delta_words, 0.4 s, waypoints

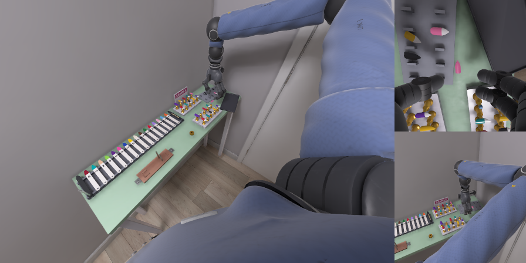R 101 516 742, 2 100 -3, 66 -4 -75, 52, tips 0 -38 163, 15 36 165, -15 37 165. Base. Camera 572, 0 77 64, 100 0 0

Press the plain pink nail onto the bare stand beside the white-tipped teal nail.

R left 15 down 38 away 13 tipaway 6 tipleft 5 close 3t500501497i500497495m500497496 B500500500
